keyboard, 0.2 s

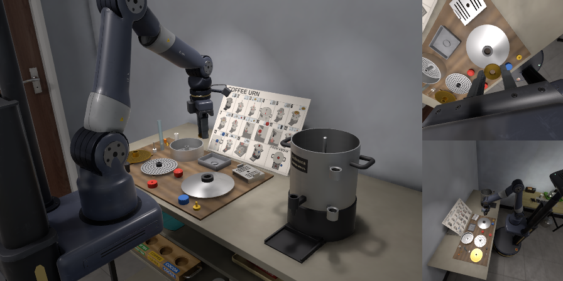R -53 454 1188, -1 100 0, 29 1 -96, 35. Base. Camera 1460, -2 38 93, 100 6 0

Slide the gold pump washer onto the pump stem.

> d39 r14 s24 x5
